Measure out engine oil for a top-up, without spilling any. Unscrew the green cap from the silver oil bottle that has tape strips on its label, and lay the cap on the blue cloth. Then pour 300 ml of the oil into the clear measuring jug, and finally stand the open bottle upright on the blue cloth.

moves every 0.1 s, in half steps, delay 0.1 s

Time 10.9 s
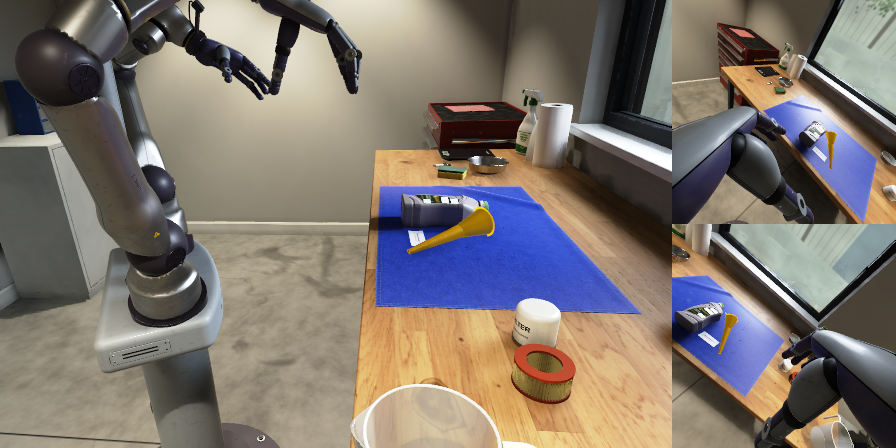C522 R490513439500600499600500501105t516488636i528615637m506616638r482616634 L443518539553562441441477423106t517512636i528385637m505384638r482384634

hold
Lt500502500i500497499m500499500
Lt500509497i501489495m500493497r500497499
Lt499518491i502479487m500488492r499492495
Lt501523484i503476481m500479485r498482488
Lt501520484i502481482m500479484r497476482
Lm500487488r498482485
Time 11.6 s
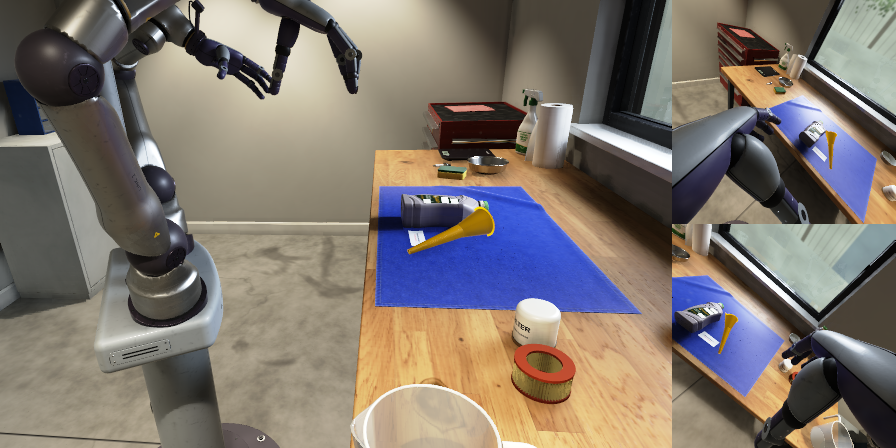C522 R490513439500600499600500501105t516488636i528615637m506616638r482616634 L443518539553562441441477423106t517536621i531359619m506364624r481367623

Lt498505494m500492492r499492492
Lt499502497m500495494r499495494
hold
Lt501500500i500503503m500502502r500502502
L507502499t500494505i499509508m500509509r501509509
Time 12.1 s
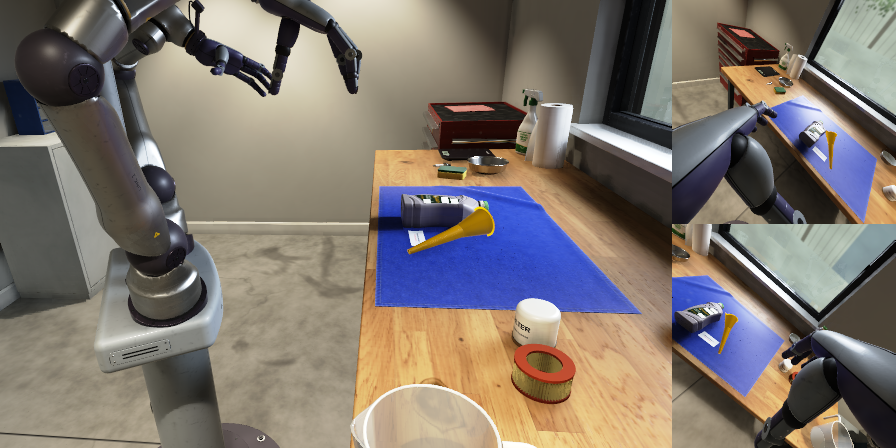C522 R490513439500600499600500501105t516488636i528615637m506616638r482616634 L443518539553562441441477423106t516541615i532356615m505355615r479356612

L516506499502498501500t500490510i498513512m500511511r501511511
L533512496504492502500t500489509i498513510m500512510r501511509
L549516496504490502500t500492507i500502501m500501500r501505504
L568524494505486503500t501487506i500508503m500505501r500504503
L584530493508484502500t500503498i500502502m500503502
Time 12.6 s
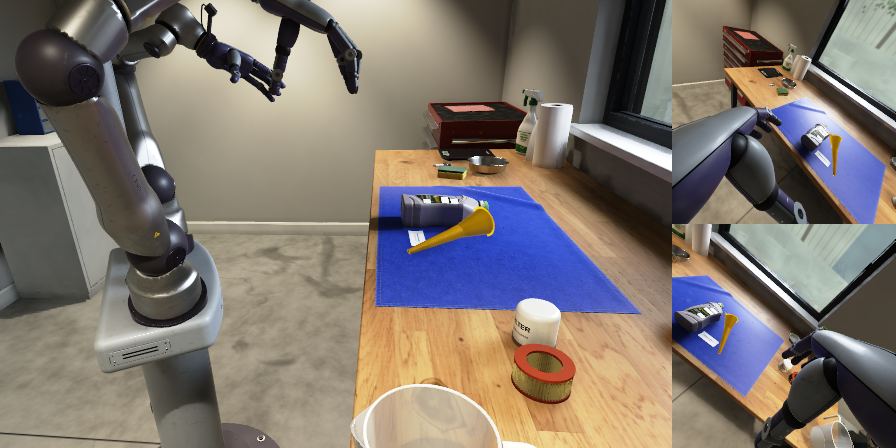C522 R490513439500600499600500501105t516488636i528615637m506616638r482616634 L455522538555565447447478418106t517527627i530369626m506366625r481369624

L597538490508484502500t500501499m500503504r500501501
L600540492508482502500m500501503
L603544491510482503500t500499501
L602546493510482503500t500499501
L601548495507482504500t500488505i500509503m500506501
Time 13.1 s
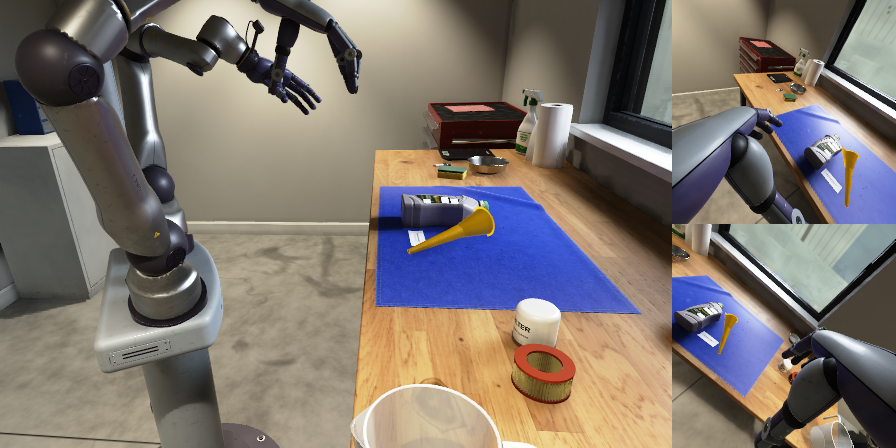C522 R490513439500600499600500501105t516488636i528615637m505616638r482616634 L482534537560571462462484409106t517527627i530371628m505370629r481370625

L599550494507484504500t500499500i500501500m500500499
L597552495508486502500i500498499m500499499
L598556496508486502500
L597556498508486502500m500499500
L597560498508486502500t500501500
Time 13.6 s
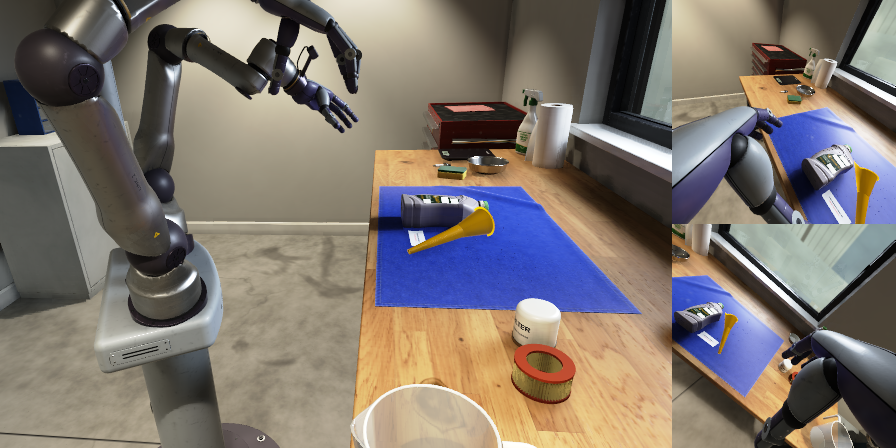C522 R490513439500600499600500501105t516488636i528615637m506616638r482616634 L510549536561576476475489404106t517526627i530371628m505370629r481370625

L594562500508488502500
L591562501507488504500
L591564501507488504500
L591568501507488504500
L586568503507490504500
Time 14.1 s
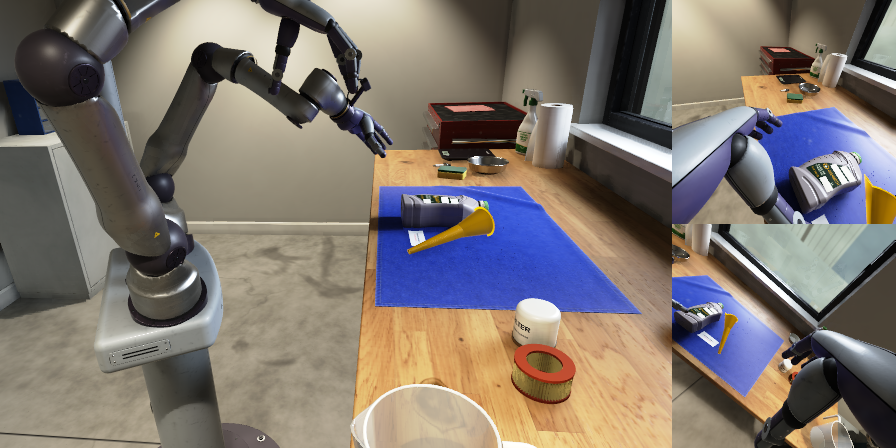C522 R490513439500600499600500501105t516488636i528615637m505616638r482616634 L537569537559580488487496401106t517526628i530371628m505370629r481370625

L579566504507490504500
L568558503506492501500
L555548503504494500500
L537530503503496499500
L521520502502498501500
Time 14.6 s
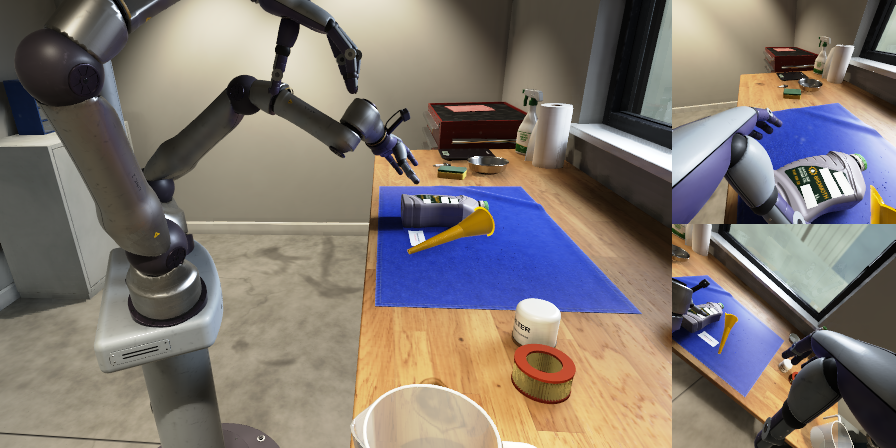C522 R490513439500600499600500501105t516488636i528615637m506616638r482616634 L551582538557582495492499400106t517526628i530371628m505370629r481370625

L511508501
hold
hold
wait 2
L504506497t500497502i500504503m500504503r501505503
L509514496t500495503i499505503r501505504
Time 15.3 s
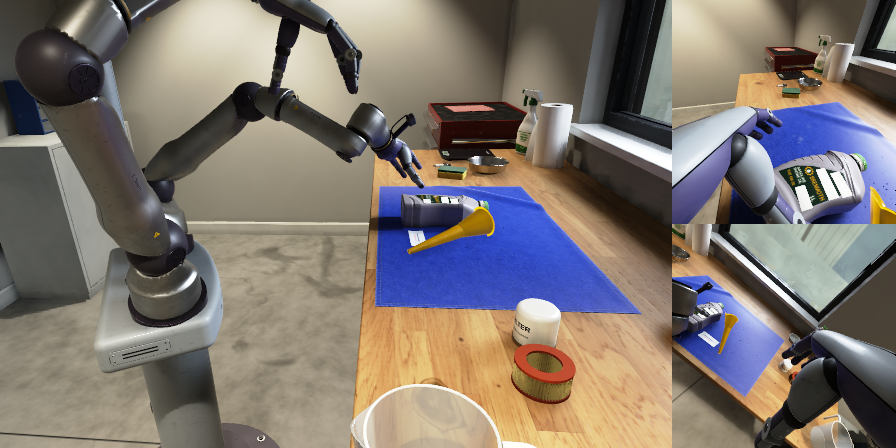C522 R490513439500600499600500501105t516488636i528615637m505616638r482616634 L553584538557582495492500400106t517526628i530372629m505371629r481371626

L518528496i499505504m500505504r501505504
L526540493i500504503m500504503r500503502
L531550491r500502501
L535552493t500499501
L531546496i500502500m500501500
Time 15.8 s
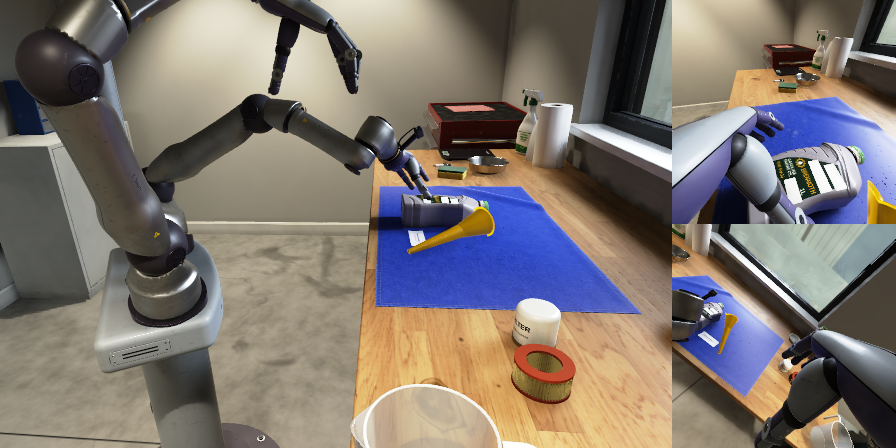C522 R490513439500600499600500501105t516488636i528615637m506616638r482616634 L559593536557582495492499400106t517521631i529378633m505377634r482376630

L524536496t500491503i500507502m500504501
L523530498t500499500i500501500m500501500
L521528499i500498500m500499500
L516522499t500504499
L512516499
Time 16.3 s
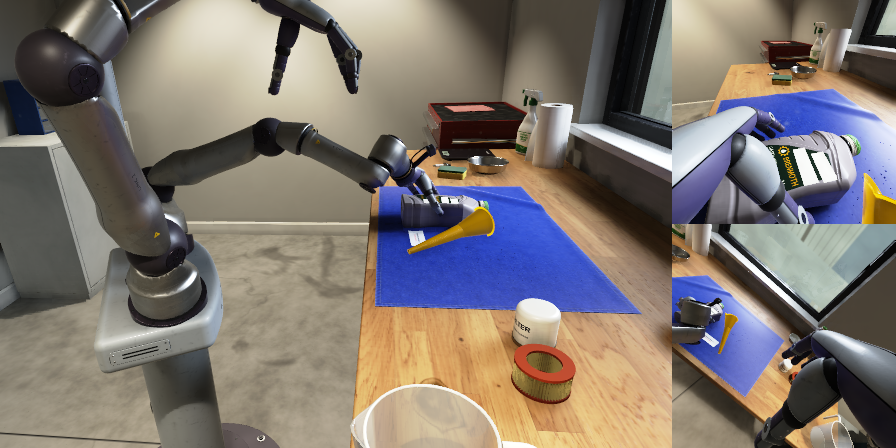C522 R490513439500600499600500501105t516488636i528615637m505616638r482616634 L566603535557582495492500400106t517518632i529379634m506378634r482377630

hold
hold
hold
hold
Lt500497502i500504503m500503502r500503502
Lt500495503i499507503m500505503r501505503
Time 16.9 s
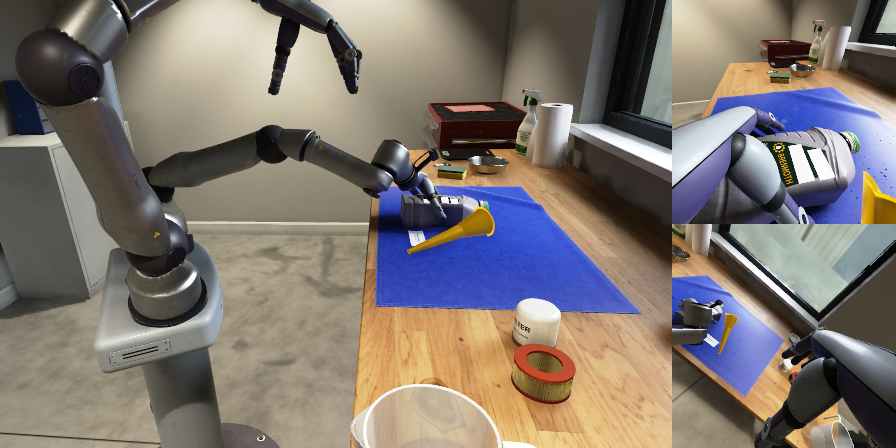C522 R490513439500600499600500501105t516488636i528615637m506616638r482616634 L567604535557582495492500400106t517520632i529378634m506377634r482377630

Lt500494503i499508503m500505503r501505503
Lt500494502i499507502m500506502r501506502
Lt500494502i500503501m500506501r501506501
Lt500501500i500502501
Li499507500m500506500r500505500
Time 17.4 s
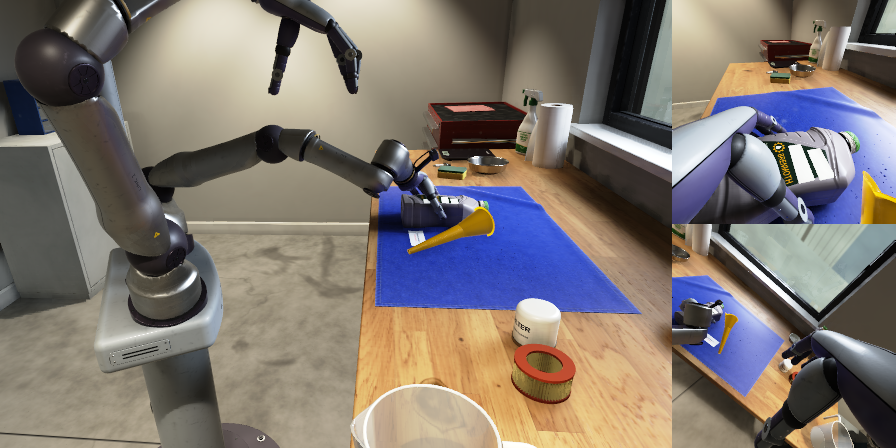C522 R490513439500600499600500501105t516488636i528615637m506616638r482616634 L567604535557582495492500400106t517512635i528388638m505386638r482386633

Li499506500m500505500r501506500
Lt500499500i500501500m500505500r501506500
Li500497500m500505500r501506500
Lt500487503i499508501m500503500r501506500
Lt500464506i498523502m500510501
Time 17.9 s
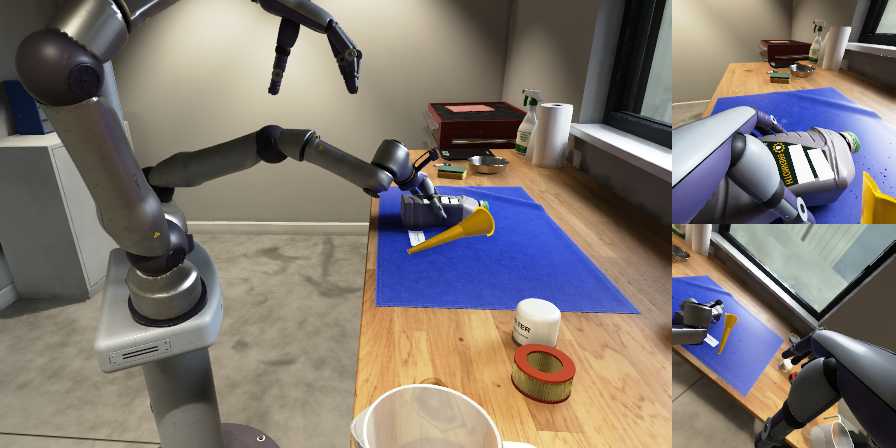C522 R490513439500600499600500501105t516488636i528615637m506616638r482616634 L567604535557582495492500400106t517515635i528390638m506392638r483394633

Lt501443502i497535500m500518500r501510501
Lt502437498i497537499m500521499r501512501
Lm500522498r501513501
R501508507502500501500 L499494502t501442497i497538498
R504518518503500504500 L497482501i497538498r501513501
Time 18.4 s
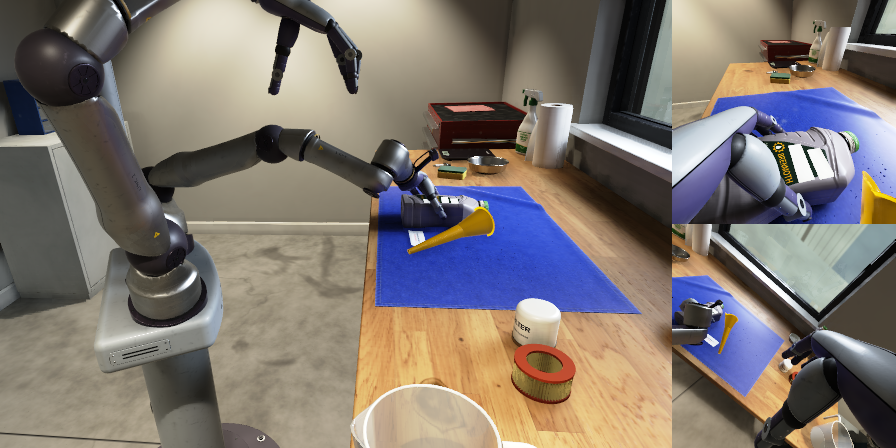C522 R490513439500600500600500501105t516488636i528615637m505616638r482616634 L567604535557582495492500400097t517506637i528394638m505392638r483394633

R506532532505498507500 L495460502i497538498
R508546547508498511500 L489438499
R510564561512500515500 L478414500
R510582574516502522500 L469402500
R506592581521506524500 L465394503498506504500
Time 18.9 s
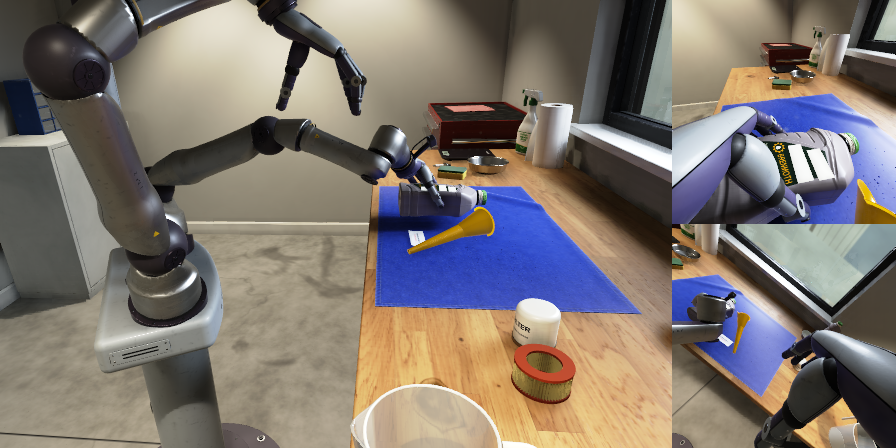C522 R492526452489599507599511502105t516488636i528615637m506616638r482616634 L563590535557582495493500400096t515506637i528394638m506392638r483394633

R502596584525508526500 L468404502497514510500
R499594582529512528500 L479436507493526519500t504443497i497538498
R497596586532518530500 L490468506489542526500
R494590587536524531500 L495486506488550523500
R494586589539530533500 L497486505489552517500
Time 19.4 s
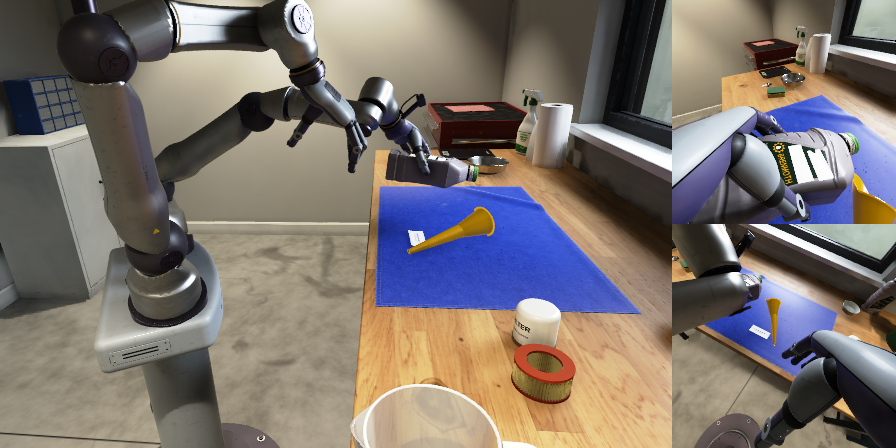C522 R490552476465587535592538497105t516488636i528615637m506616638r482616634 L557574536540589478469491405096t516506637i528394638m506392638r483394633

R498578589544538533500 L496482507490554511500
R505568583544544533500 L496482507491556504500
R512554578542548532500 L495476506493556496500
R520542571538550530500 L496476507495554488500
R528534564538552528500 L496472507496552480500
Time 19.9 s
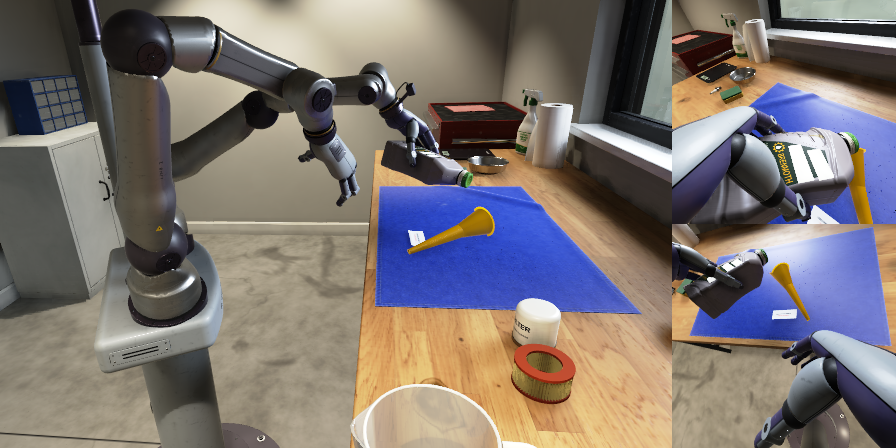C522 R492570501465553577572568486105t517488636i528615637m506616638r482616634 L555571536518588456426482435096t516506637i528394638m505392638r483394633

R538526557537554525500 L496472509499550475500t503444498i497538498m500523498r501513501
R545520552537558525500 L495470511505544469500
R550514543534558522500 L496470512505534467500
R555510537533560519500 L496472509506526470500
R559506534533560519500 L496478509506520474500
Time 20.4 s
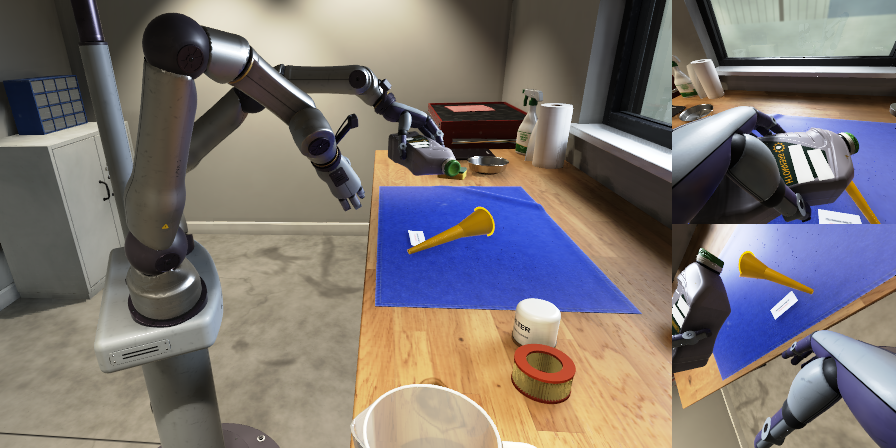C522 R505574516505518598544588482105t517488636i528615637m506616638r482616634 L554564538521585451405506470096t516506637i528394638m505392638r483394634

R558502527532560516500 L496486507505512482500
R559500521531560513500 L497490505503506490500
R554496518532560512500 L499492502
R547490517532560512500 L499494502
R539484515531558509500
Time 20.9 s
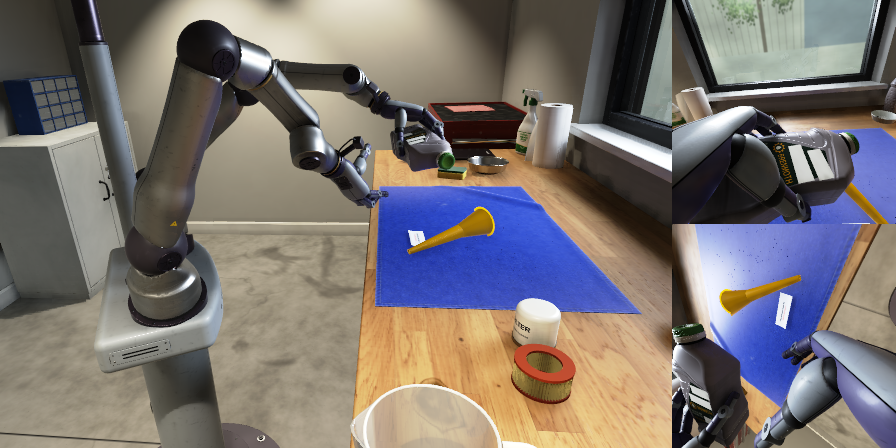C522 R525573522562492578521597493105t517488636i528615637m505616638r482616634 L554562539526583452404518479096t516506637i527395638m505393638r483394634

R530484515530556506500
R520484514527548505500
R512484513522536505500
R504488509514524503500 Lt503445498i497538498r500513501
R502492505509514500500
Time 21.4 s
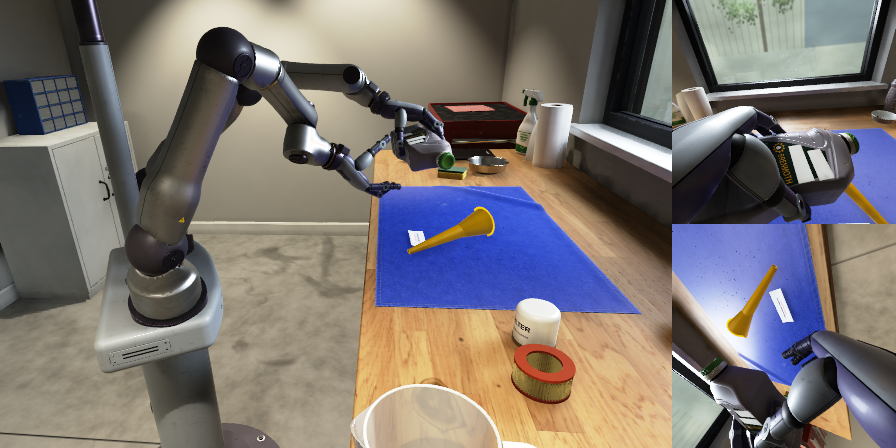C522 R531568524587482545517598507105t517488636i528615637m505616638r482616634 L554562539526583452404518479096t516506637i527395638m506393638r483394634

R501498503504506500500
hold
hold
hold
R511498505t500505501i500495501m500495500r500495500
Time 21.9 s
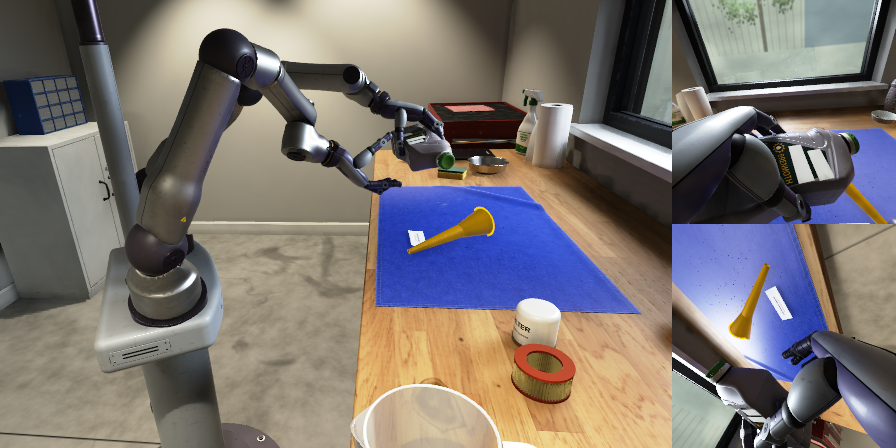C522 R531568524589481541517598509105t517488636i528615637m505616638r482616634 L554562539526583452404518479096t516506637i527395638m506393638r483394634

R527494513
R550492525503500499500i499494500m500495500r500495500
R568490534504498497500t500506500i500496500m500495500r500495500
R573486537i500496500m500495500r500495500
R569482532t500505500i500495500m500495500r500495500
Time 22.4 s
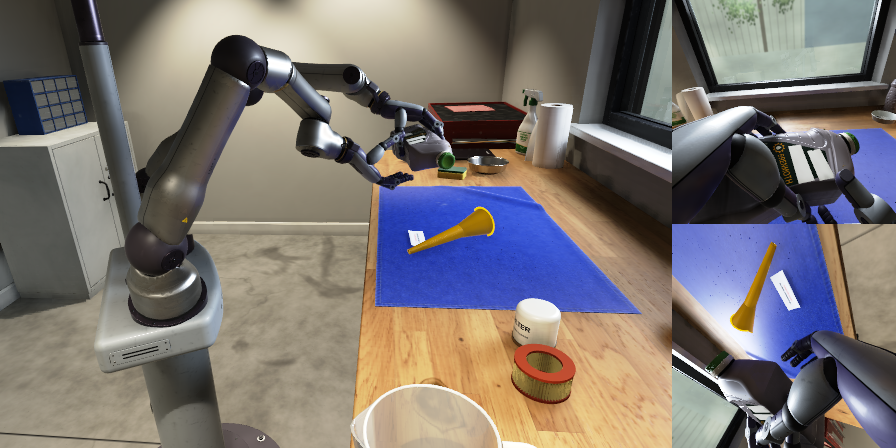C522 R544566531589479541518598511096t517496637i528607638m505609638r483609634 L554562539526583452404518479096t516506637i527395638m506393638r483394634

R553486524t500505500m500495500r500495500
R533492514t500505500i500496500m500495500r500495500
R514496507t500505500i500496500m500495500r500495500
Rt500505500i500495500m500495500r500495500
Rt500505500i500496500m500495500r500495500
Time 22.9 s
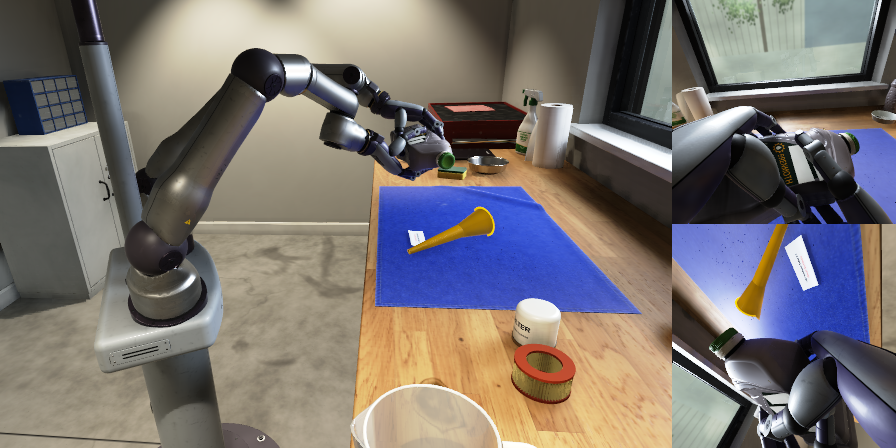C522 R554563536589479541518598511081t517503637i527601638m505601638r484601634 L554562539526583452404518479096t516506637i527395638m506393638r483394634

Rt500505500i500496500m500495500r500495500
Rt500505500i500495500m500495500r500495500 Lt503446498i497538498r500513501
Rt500505500m500495500r500495500
Rt500504500i500501500m500501500r500501500 Lt503446499i497538498r500513501
Rt500504500i500501500m500501500r500501500 Li497538498r500513501
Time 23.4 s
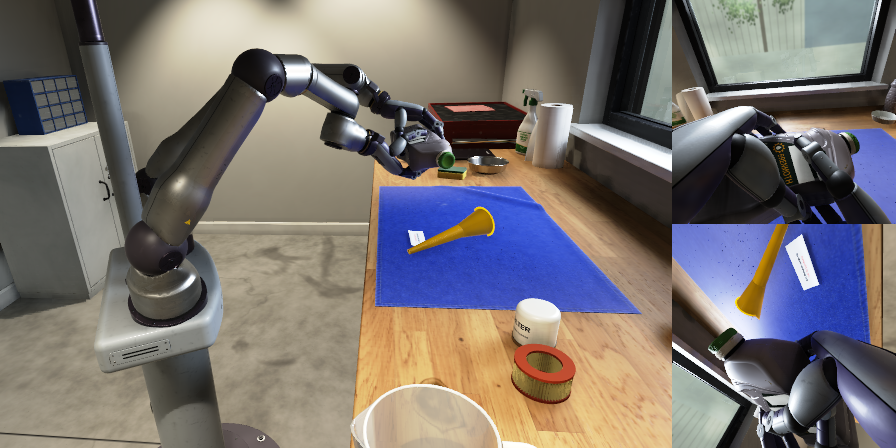C522 R554564536589479541518598511068t517511637i527595638m506595638r484595634 L554561539526583451404518479096t517506637i527395638m505393638r483394634

Rt500504500 Li497538498r500512501
Rt500504500 Lt503446499i497538498r500512501
Rt500504500 Li497538498r500512501
Rt500509499i500494500m500497499r500499500 Li497538498r500512501
Rt502530494i499481499m500489498r500495500 Li497538498r500512501
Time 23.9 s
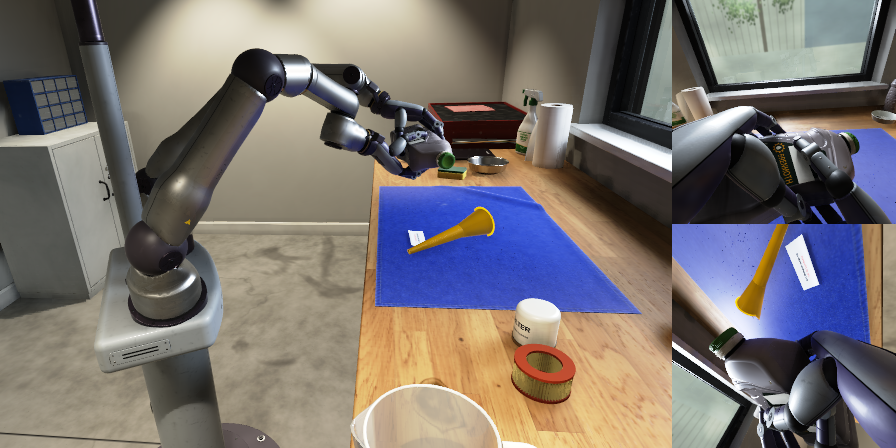C522 R554563536589479541518598511066t517515637i527597638m506597638r484597634 L554562539526583452404518479097t517507637i527395638m506393638r483394634

Rt504549484i498469496m500482497r501492500 Li497538498r500512501
Rt505554479i497465494m500481496r501490499 Li497538498r500512501
Rt505555478i497464493m500479496 Lt503447499i498538498r500512501
Ri497464493m500479496r501490499 L500500500t502460502i498529500m500517499r500509501
L500498500t500487502i500510501m500506500r500503500
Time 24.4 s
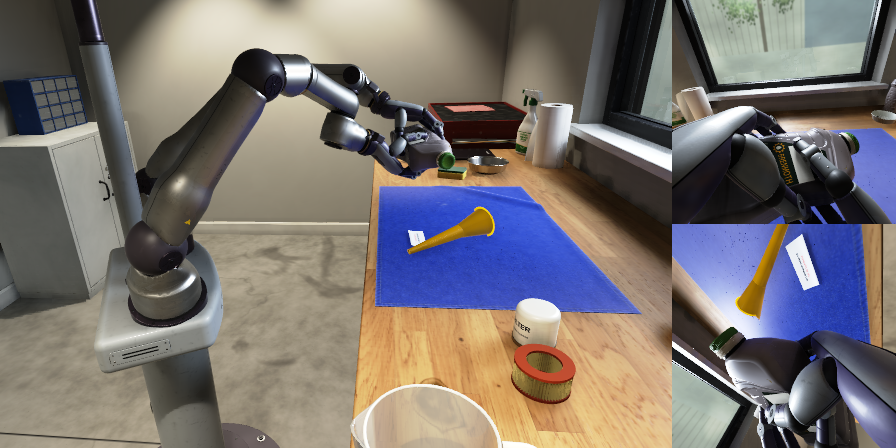C522 R554563536589479541518598511061t517517637i526595638m505595638r484595634 L554562539526583452404518479097t517507637i527395638m506393638r483394634

Lt500501500i500499500m500499500r500499500
R500498500 L497494501t500501499i500499500m500498500r500498500
Lt500500499i500498500m500498500r500498500
L499500502t500501499i500497500m500498500r500497500
L499500502t500507496i501493499m500493499r499493500
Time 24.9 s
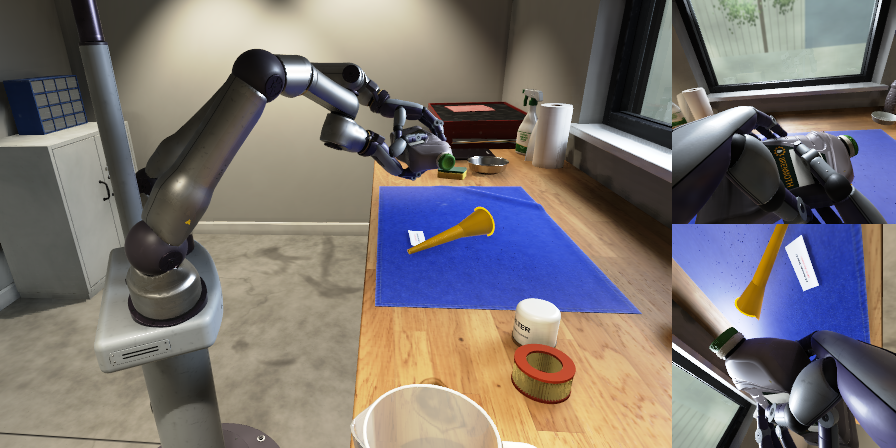C522 R554564536589479542518598510061t517518637i527595638m505596638r484596634 L554561539527583451404518479102t517510635i528392638m506390638r483392634

L496496504t500514493i501487495m500487496r499486496
L494488508t499511495i501488495
L489472517t500506498r499492497
L483452529501502498500t502500501
L469442540509508500500t503498502
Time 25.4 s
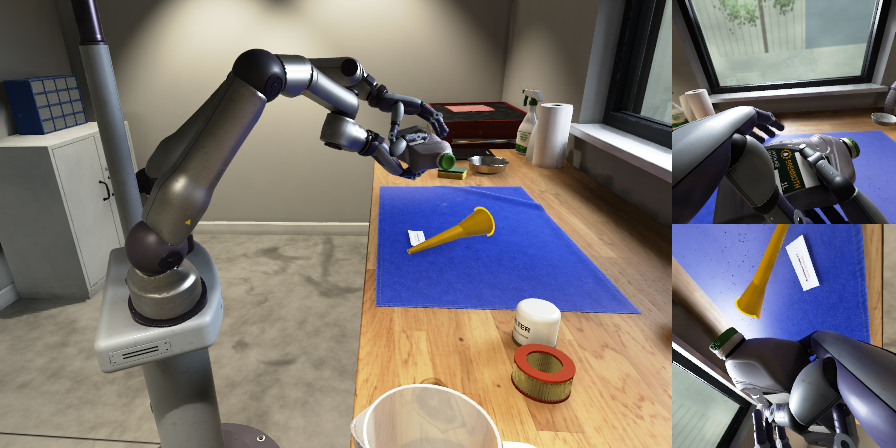C522 R554564536589479542518598510061t517518637i527595638m505596638r484596634 L552554543527583452404519480106t517522630i529378633m505377634r482377630

R500496500500500500500 L453442544516516504500
R496498503496498498500 L438460538527530505500t498498501
R490502506491498496500 L428488531535542506500
R479506510482494491500 L424498527538546505500
R473510513471490486500 L422498526536548505500
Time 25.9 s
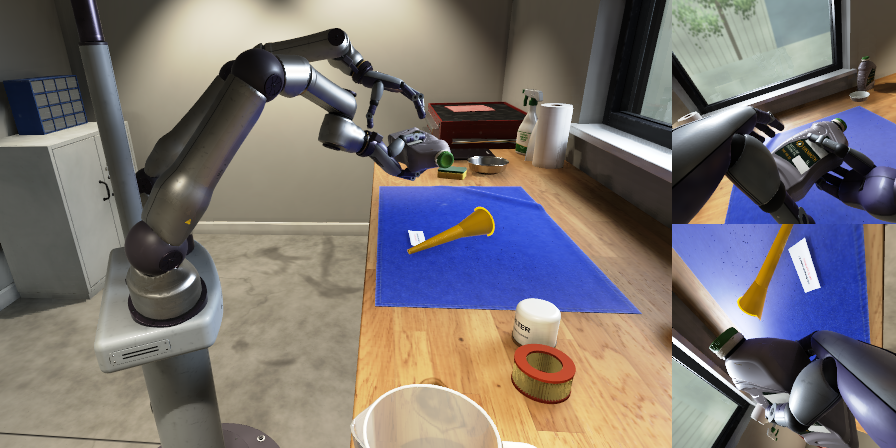C522 R551565537586479546522598503061t516518637i527595638m506596638r484596634 L534546554512594470402517514106t517519632i529378633m506377634r482377630

R463512520463486479500 L423496524532552503500
R453516526456484476500 L423494524530554502500
R447514529452482471500 L420490525530556499500
R449512530453480469500 L423490524526556497500
R445512533454478466500 L423490524524556496500
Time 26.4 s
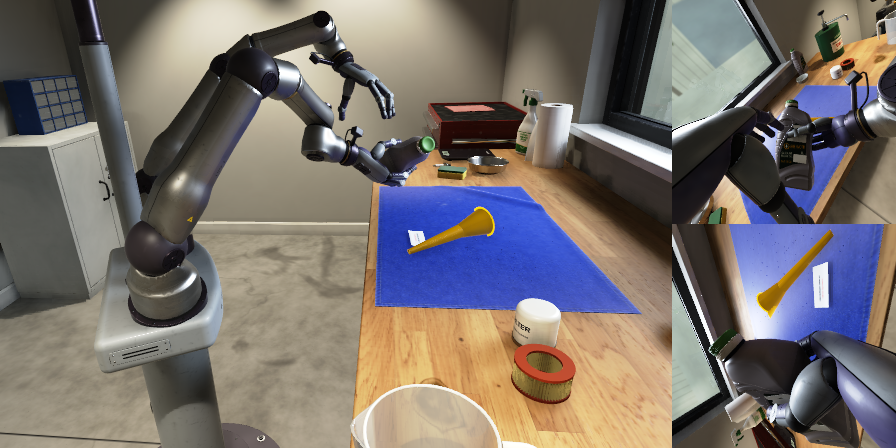C522 R538569545572484567548582469061t514518637i526595638m506596638r484597634 L513544562505600494422507563106t516519632i529378633m505377634r482377630

R445510533457478465500t509554478m500477496 L424488522521556497500
R442508536458476463500 L424486522519558494500
R441506537461474462500 L428484520517558493500
R438508538463474463500 L432484520514556494500
R437508540464472460500 L435484519511556492500
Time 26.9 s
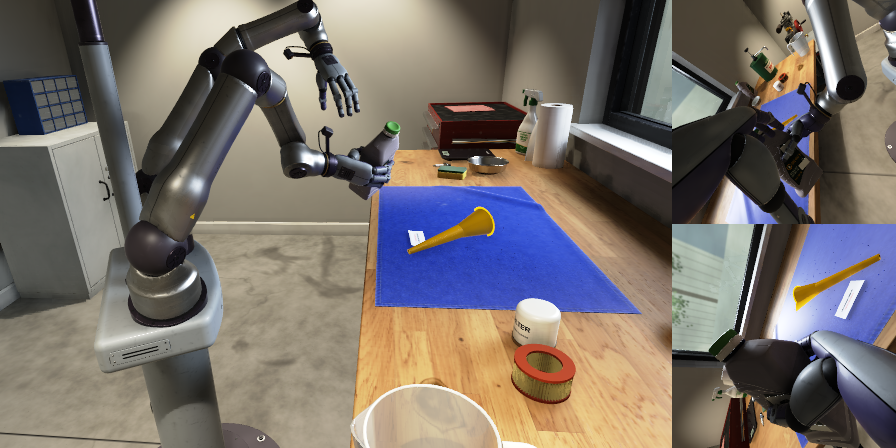C522 R519573557546495589583538459061t514517637i526595638m506596638r484597634 L492539570514599508471497596106t516519632i529378633m506377634r482377630

R432506542467470459500t510555477r500489500 L445488517508546493500
R430506541470470458500 L458492512505536494500
R427506542472468457500 L470494507504526497500
R428508540476468459500 L483496503503514499500
R436506533481470466500 L491498500502506501500
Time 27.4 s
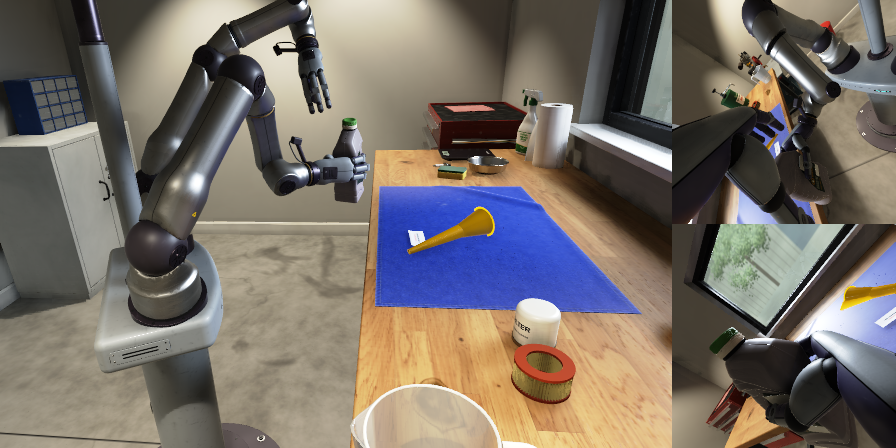C522 R501576567521507598598497479061t516517637i526595638m506595638r484595634 L483537572521598507496494600106t516519632i529378633m506377634r482377630

R446504527487476473500
R464500518492484480500
R479500510495490488500
R491498504498494495500
hold
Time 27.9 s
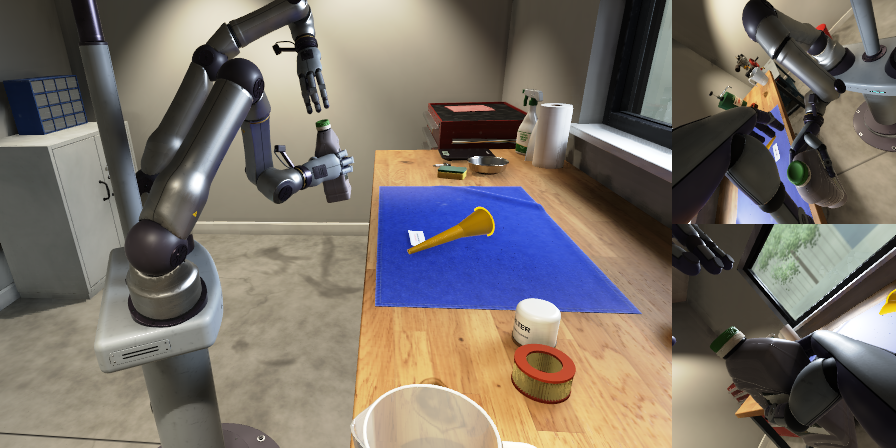C522 R491577572508513599598480495061t517517637i526594638m505595638r484595634 L483537572520598507497493600106t516519632i529378633m505377634r482377630

hold
hold
L502506501499500497500t500497502i500502502m500504502r500504502
L504512500t500492504i499508504m500509503r501509504
L506522501497500496500t500488505i499512505m500513503r501513503
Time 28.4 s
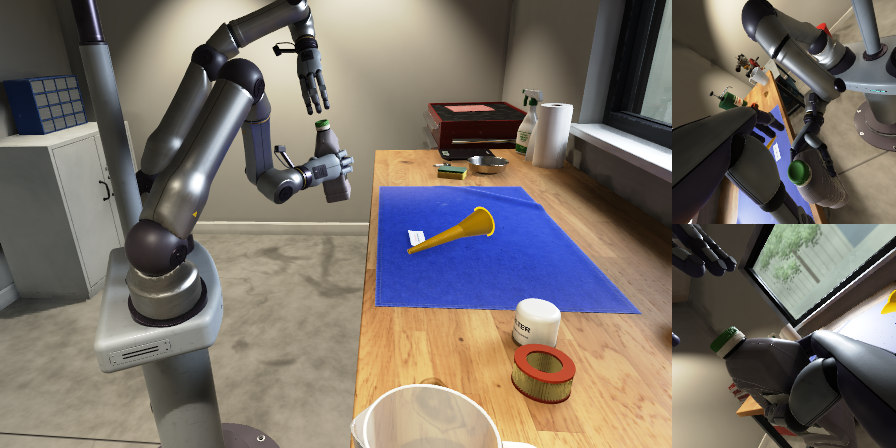C522 R491577572508512599598480495061t517517637i526594638m506595638r484595634 L483538572521597507496494600106t516517633i529380635m505381636r482381632

L511530501496500494500t500489503i499513503m500511502r501512502
L511530501t500490502m500509501r501511500
L509528500499500497500i499510500m500511500r501512500
L508528502499500497500t500498500i499512500m500512500r501512500
L506526501i499512500m500512500r501512500
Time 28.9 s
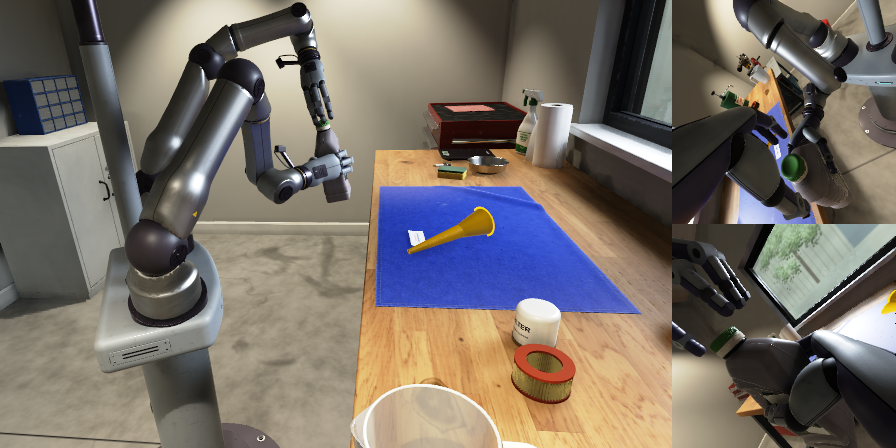C522 R491577572508512599598480495061t517517637i526594638m506595638r484595634 L486547572525597505496496600086t516503637i527401638m506401638r484402634

L504522500t500495500i499512500m500512500r501512500
L504514500t500489500i499512500m500512500r501512500
L502508501t500489500i499512500m500512500r501512500
Lt500490500i499512500m500512500r501512500
Lt500490500i499512500m500512500r501512500
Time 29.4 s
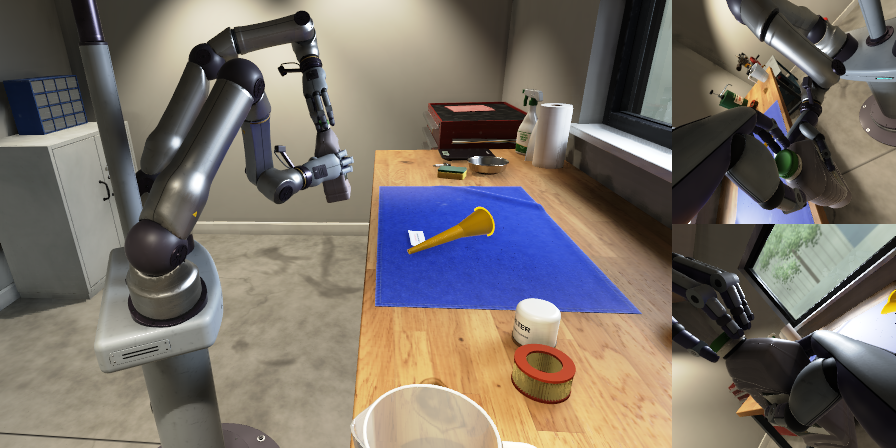C522 R491577572508512599598480495061t517517637i526594638m506595638r484595634 L487550573525597505496496600058t517492637i525418638m505418638r486419634

Lt500489500i499512500m500512500r501512500
Lt500489500i499511500m500502500r500505500
Lt500488500i500500499m500497500r500505500
Lt500488500
Lt501491498i499510497m500505498r500505500
